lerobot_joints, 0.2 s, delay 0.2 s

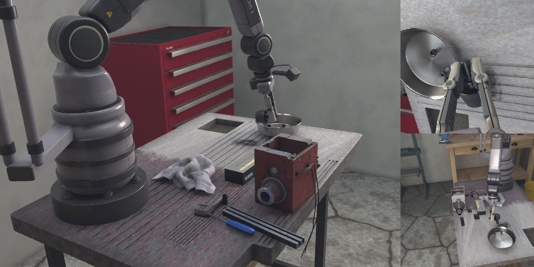R joints -36 53 106 1 6 53, 395 289 91, 22 16 -96, -29 -93 -22, 9. Camera 289 -806 441, -8 94 -34, 100 6 -6
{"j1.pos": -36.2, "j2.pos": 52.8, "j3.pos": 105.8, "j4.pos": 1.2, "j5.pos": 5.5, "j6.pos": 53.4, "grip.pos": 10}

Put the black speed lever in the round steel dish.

{"j1.pos": -40.9, "j2.pos": 58.8, "j3.pos": 89.8, "j4.pos": 1.2, "j5.pos": 14.8, "j6.pos": 56.4, "grip.pos": 0}
